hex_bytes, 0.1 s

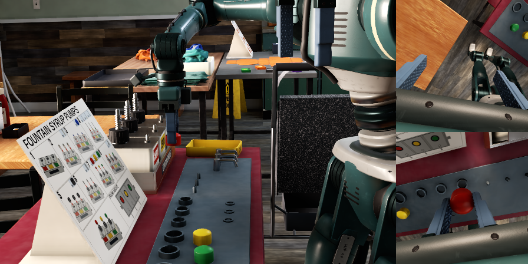R -69 334 1393, 0 100 0, 8 0 100, 35. L 141 90 843, 0 100 0, -26 0 96, 110. Base. Camera 499, -1 23 97, 100 3 0

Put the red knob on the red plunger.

8C58AF765800800800FF6800800800800800800000800800800
